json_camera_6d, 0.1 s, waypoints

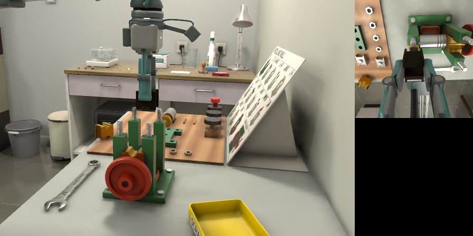R -63 -56 693, -3 96 28, -14 27 -95, 29. Base. Camera 336, 3 -96 -28
{"arm": {"position": [-0.063, -0.056, 0.693], "rotation": [0.990, 0.065, -0.124, -0.137, 0.270, -0.953], "gripper": 0.029}, "base": [0.000, 0.000, 0.000]}

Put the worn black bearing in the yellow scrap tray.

{"arm": {"position": [-0.035, -0.071, 0.649], "rotation": [0.990, 0.066, -0.128, -0.142, 0.273, -0.952], "gripper": 0.000}, "base": [0.000, 0.000, 0.000]}
